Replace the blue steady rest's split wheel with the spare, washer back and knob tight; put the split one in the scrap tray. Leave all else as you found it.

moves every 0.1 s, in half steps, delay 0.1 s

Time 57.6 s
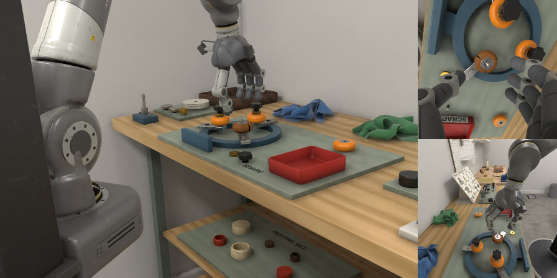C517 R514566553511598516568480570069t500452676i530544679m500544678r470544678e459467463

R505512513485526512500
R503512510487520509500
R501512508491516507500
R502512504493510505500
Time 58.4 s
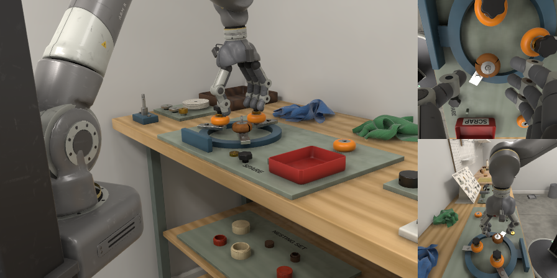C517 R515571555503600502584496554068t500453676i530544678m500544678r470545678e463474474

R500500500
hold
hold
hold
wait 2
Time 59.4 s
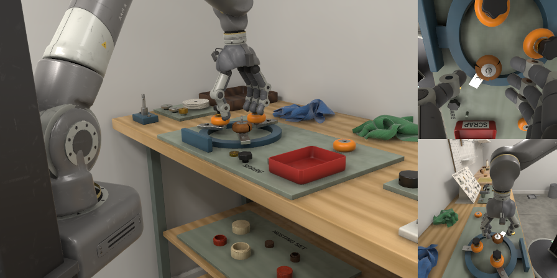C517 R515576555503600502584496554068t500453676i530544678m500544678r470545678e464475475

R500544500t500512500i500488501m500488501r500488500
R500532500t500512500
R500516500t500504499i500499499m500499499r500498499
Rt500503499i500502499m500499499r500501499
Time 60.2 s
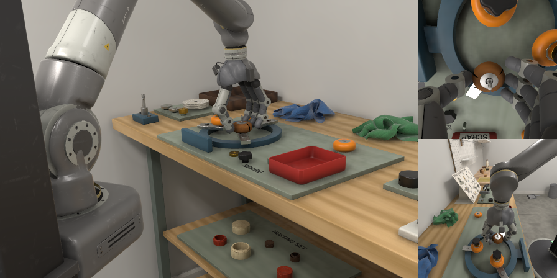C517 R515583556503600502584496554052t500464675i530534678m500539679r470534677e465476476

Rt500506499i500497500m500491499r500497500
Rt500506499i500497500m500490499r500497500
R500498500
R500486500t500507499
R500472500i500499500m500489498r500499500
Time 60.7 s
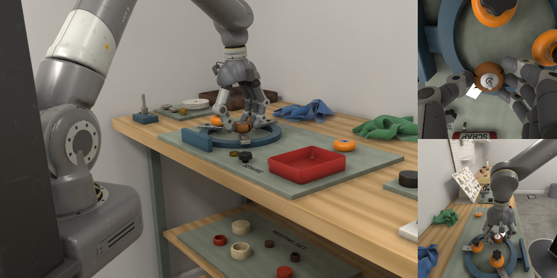C517 R515583556503600502584496554051t500465676i530530678m500539679r470530677e465476476

R500460500i500499500
R500458500t500506499m500490498
R500456500t500505499
R500456498i500501500r500501500
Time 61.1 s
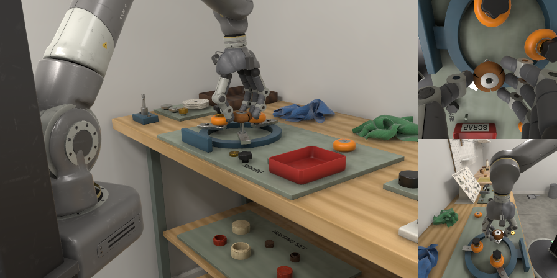C517 R515573556503600502584496554051t500465676i530530678m500539679r470530677e463474474

R503454494t500504499m500491498
R508456485502500498500
R521466458509500493500
R534480429515500488500t500506499m500491499
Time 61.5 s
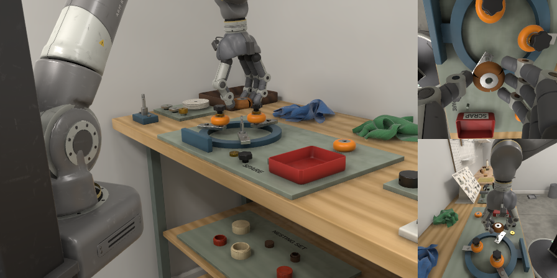C517 R516565553505600504584494554051t500464676i530530678m500539679r470531677e462472471

R545486406520500484500t500507499i500499500m500490499r500499500
R552490395518500482500
R554494391513500487500t500507498m500490498
R554496393507500495500
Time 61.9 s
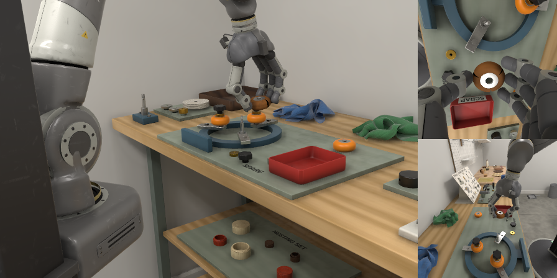C517 R528562530517597518582476552051t500465676i530530678m500539679r470530677e454460448

R556500395498500502500t500505499m500491498
R556504395489500507500t500504499i500501500r500501500
R558508398482500514500
R555512403480502518500
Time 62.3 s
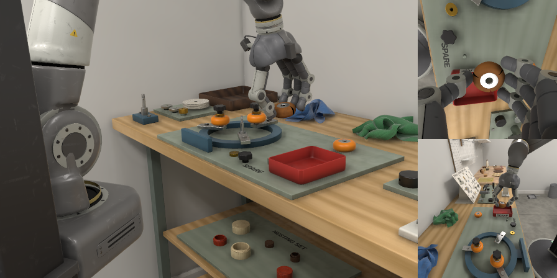C517 R538563509514598515582480553051t500464676i530530678m500539679r470530677e455459443

R545528422482502516500t500506499
R532544443485500512500t500507499i500499500m500490499r500499500
R518546468t500508498m500490498
R507540489496500502500
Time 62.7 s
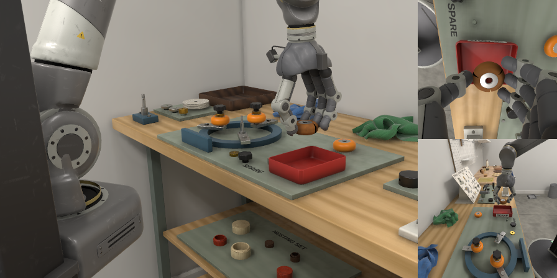C517 R547571493503600503584496555051t500464676i530530678m500539679r470530677e466463447

R500522496
Rt500506499m500491498
R500500500500500500500t500505499
Ri500501500r500501500
R500502502
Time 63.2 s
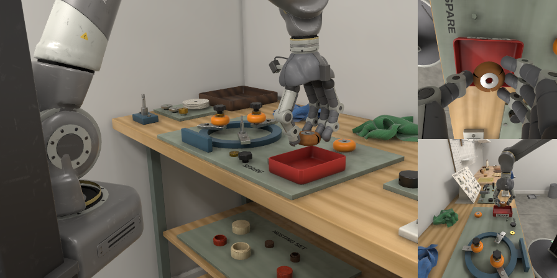C517 R547574492503600502584497554051t500465676i530530678m500539679r470530677e467463448

R500518500t500505499
R500536498
R502554498m500490498
R500562498t500506499i500499500r500499500
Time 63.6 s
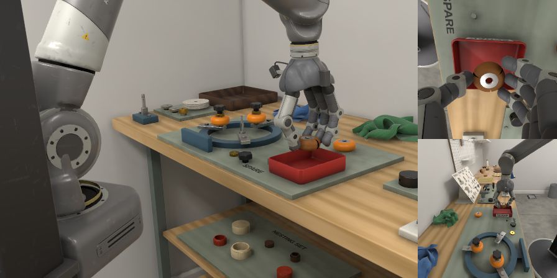C517 R548579492503600502584497554051t500465676i530530678m500539679r470530677e469465450

R498552498
R500534500
R500516500
hold
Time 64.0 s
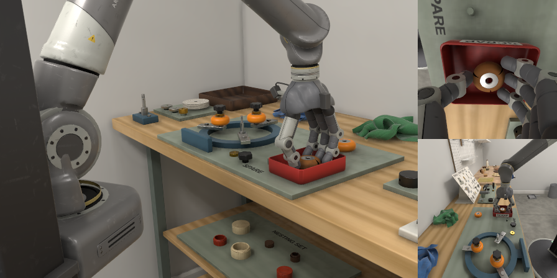C517 R548590492503600502584497554051t500464676i530530678m500539679r470530677e472467452

Rt500505499i500501500m500491499r500501500
R500500500
hold
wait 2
R500502500
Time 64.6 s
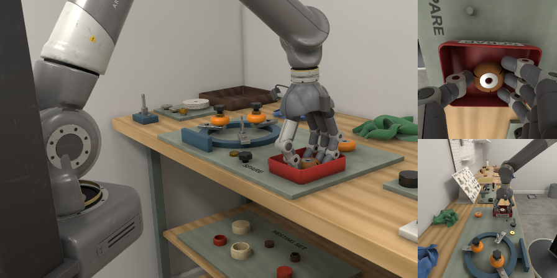C517 R548590492503600502584496554051t500464676i530530678m500539679r470530677e472467452

hold
hold
Rm500493499
R500502500500498500500t500502500m500498500
Rt500499500i500501500m500501500r500501500
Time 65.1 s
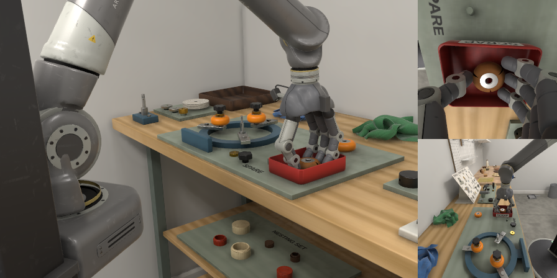C517 R548590492503600502584496555051t500464676i530530678m500539679r470530677e472467452

R500498500t500498500i500503500m500502500r500503500
R500484500t500496500i500504500m500503500r500504500
R500466500500502500500t500495500i500505500m500504500r500505500
R500448500t500493499i500509500m500505499r500508500
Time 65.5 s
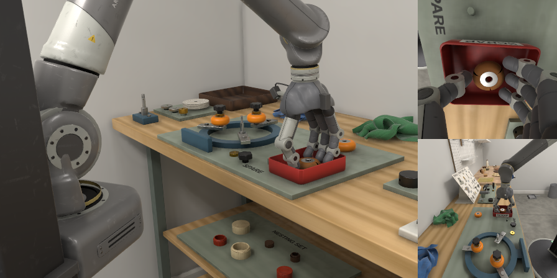C517 R548586492503600502584496555058t500461676i530534678m500542679r470534677e471466451

R500440502t500495499m500501499r500507500
R507444507502500496500t500497500m500499499
R514454516505500492500t500496501i500505501m500501500r500505501
R530470536512500481500t500497500m500501500
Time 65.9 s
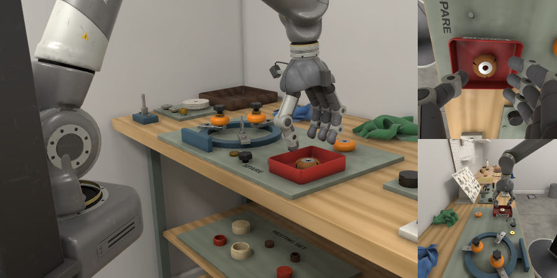C517 R549574494506600504584493554065t500456676i530542678m500544678r470541678e467463448

R548484558519500472500i500503500
R560492575519500474500t500499500r500502500
R569496584514500481500
R564502577502500496500
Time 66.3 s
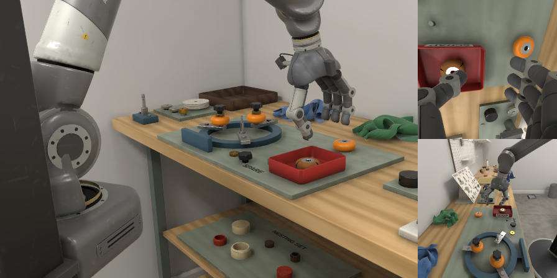C517 R562572509523596516581472552068t500454676i530544678m500544678r470544678e469465451

R553504564493500509500e567552554
R550506558488500517500
R547508549488500517500
R537512544488500517500
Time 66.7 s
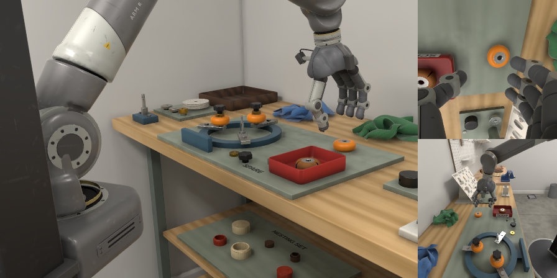C517 R573573522512599508583485554068t500453676i530545678m500545678r470545678e484479464

R530514538490500517500
R521524525493500511500
R513532513497500506500
R504520504500500502500
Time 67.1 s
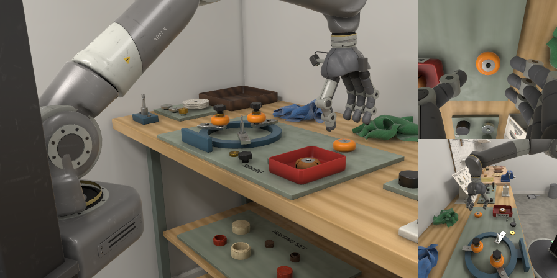C517 R578578527503600502584497554068t500453676i530545678m500545678r470545678e494493472

hold
hold
hold
R500512500
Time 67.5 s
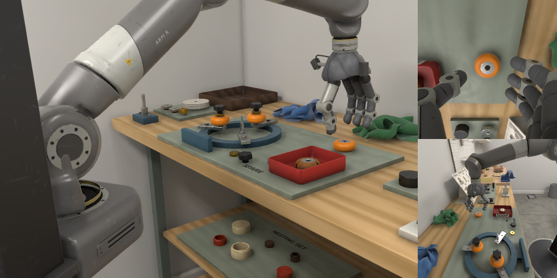C517 R578579527503600502584496554068t500453676i530545678m500545678r470545678e495494472

R500526500
R498542500
R500548500t500504500i500496500m500496500r500496500
R500542500t500512500i500488500m500488500r500488500
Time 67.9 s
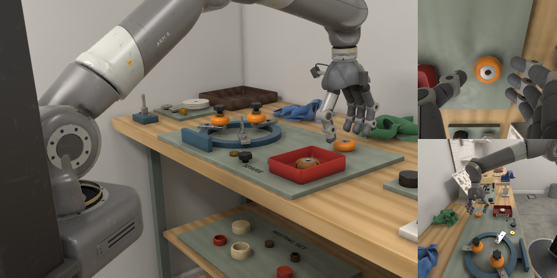C517 R578587527503600502584497554067t500454676i530544678m500544678r470544678e496495473

R500530500t500503500i500499500m500499500r500498500
R500516500t500506499i500497500m500497500r500497499
Rt500505500i500495500r500495500
Ri500495500m500499500r500495500
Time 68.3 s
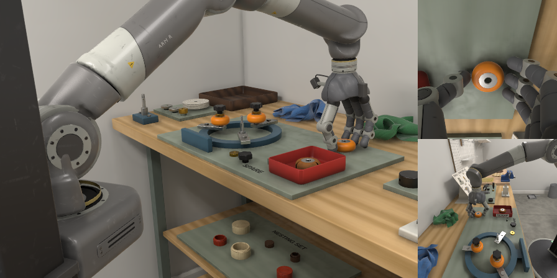C517 R578591527503600502584496554056t500460676i530539678m500539678r470539678e496496473

Rt500499500i500495500r500495500
Rt500501500i500501500m500498500r500501500
Rt500504499i500500499m500496500r500500499
Rt500508498i500499499m500495499r500499499
hold
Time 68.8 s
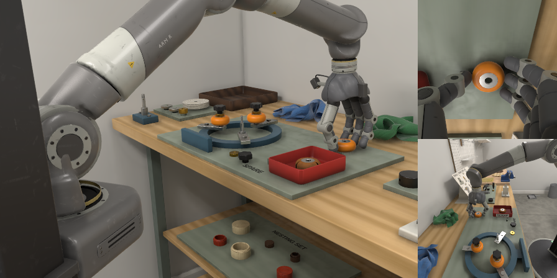C517 R578591527503600502584496554052t500463676i530535678m500539678r470534678e496496473

R498498500t500508499i500497500m500494499r500497500
R498484500t500506499m500492499
R500466500
R500446500t500506499i500498500m500490499r500498500
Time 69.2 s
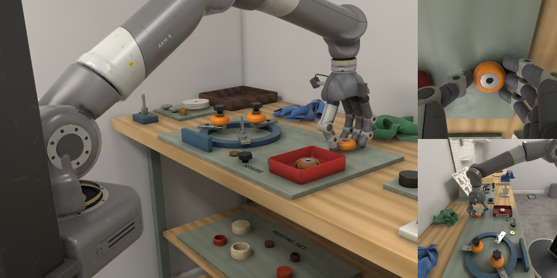C517 R578589527503600502584496554051t500466675i530532677m500540678r470532677e496495473

R500432500
R496420502
R487420505502500498500
R464432514511500491500
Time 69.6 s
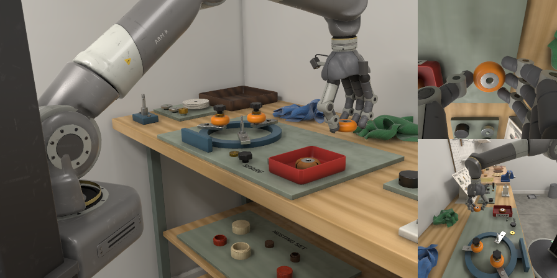C517 R577574528503600503584496554051t500465676i530530677m500539679r470530677e493491471

R439446523518500484500
R422464530520500480500
R418482533523500478500m500491498
R412492535522500480500t500505499
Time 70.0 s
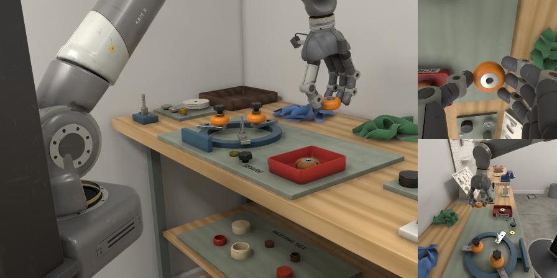C517 R564564534516597516582478552051t500465676i530530677m500539679r470530677e474472462

R401492539516500486500
R394496545
R396502549496500504500
R398504547487500513500
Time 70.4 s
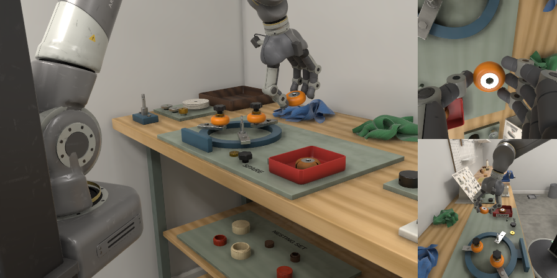C517 R545562542525594525580466550051t500465676i530530677m500539679r470530677e463466458

R402504548477500522500
R408508546473500525500
R423516540475500523500
R445520528482500518500
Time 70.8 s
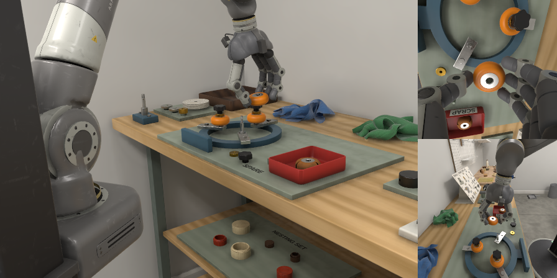C517 R524564552512599511583484553051t500465676i530530677m500539679r470530677e460469467

R470526515489498511500
R487528507
hold
hold
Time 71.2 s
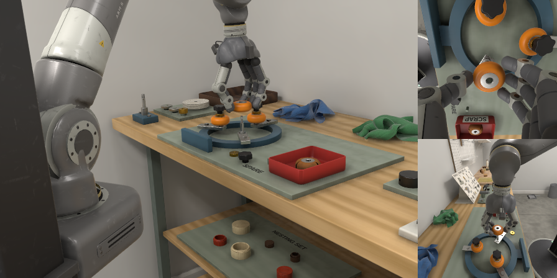C517 R515570556503600502584496554051t500465676i530530677m500539679r470530677e461474474

hold
R500500500
R500504500
R500512500
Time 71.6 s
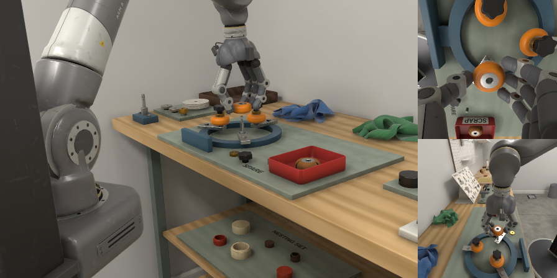C517 R515570556503600502584496554051t500465676i530530677m500539679r470530677e461474474

R500522498
R500526498
R498528500
R500532500
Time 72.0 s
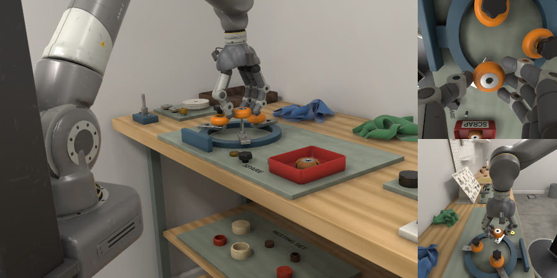C517 R515575555503600502584496554051t500465676i530530677m500539679r470530677e462475475

R500534500
R500534500
R500528500
R500514500
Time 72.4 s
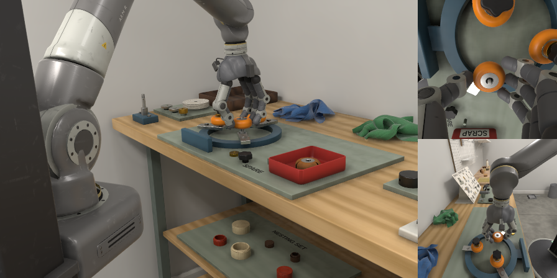C517 R515582556503600502584496554051t500465676i530530677m500539679r470530677e463477477

hold
hold
hold
Rt500505499m500492499
R500500500500498500500t500502500m500497500
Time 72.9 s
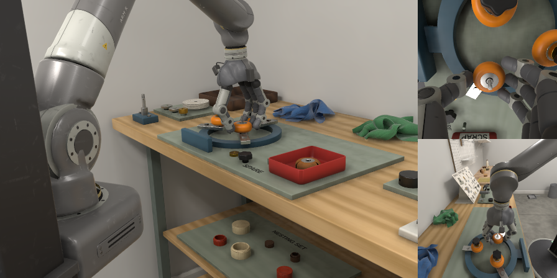C517 R515583556503600502584496554051t500465676i530530677m500539678r470530677e463477477

Rt500499500m500501500
R500498500t500498500i500502500m500502500r500502500
R500484500t500497500i500504500m500503500r500504500
R500468500500502500500t500496500i500505500m500504500r500505500
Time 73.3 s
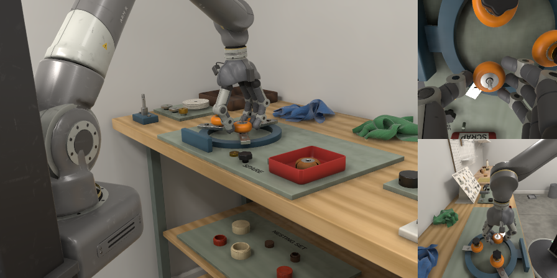C517 R515583556503600502583496555054t500463676i530531677m500541679r470531677e463476477

R500452498t500491500i500510501m500507500r500511501
R500444500i500509501m500503500
R500446498500498500500m500499500
R498456496502492498500i500504500m500497499r500503500
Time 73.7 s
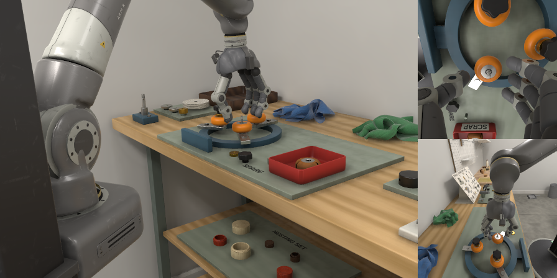C517 R515572556503600502584496555066t500456676i530541678m500546679r470541678e461474474

R497470490505474494500r500502500
R496484481509458491500
R492492477511446487500
R493494475512440483500
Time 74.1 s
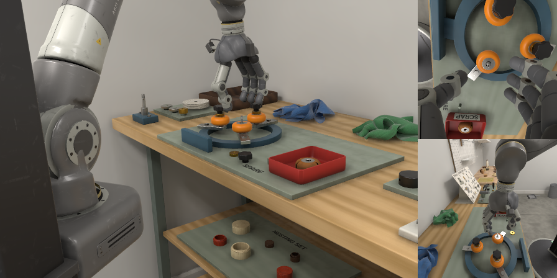C517 R514566553507599509568489572065t500455676i530543678m500543678r470543678e459468465

R493494475512440481500
R493494473510442479500
R493494475508442479500
R492496477506448479500
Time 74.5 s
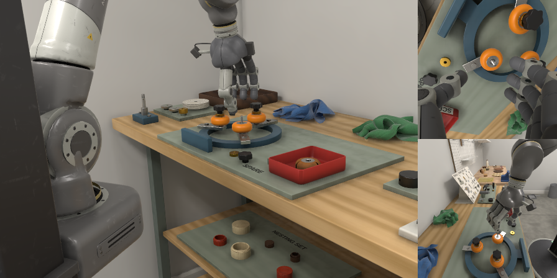C517 R513565547515596522526474593065t500455676i530543678m500543678r470543678e454461453

R496498481504460482500
R497498490503474488500
R500498496503488494500
hold
